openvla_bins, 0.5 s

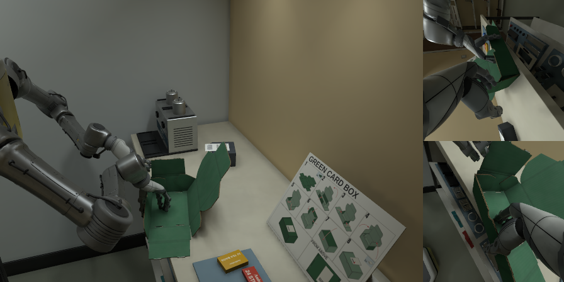R -229 258 1314, -13 95 29, 68 -13 72, 71, tips 14 22 136, 23 108 136, 6 111 134, -11 108 131. L -275 97 1460, 74 34 58, -46 -38 80, 52, tips 13 -17 134, 25 -85 135, 6 -85 135, -10 -84 131. Base. Camera 1651, -1 -90 -43

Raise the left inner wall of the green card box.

128 128 128 128 128 128 194 128 113 127 129 132 126 128 122 128 128 123 128 154 154 87 120 138 153 129 128 128 128 128 128 128 128 128 128 126 126 128 128 128 128
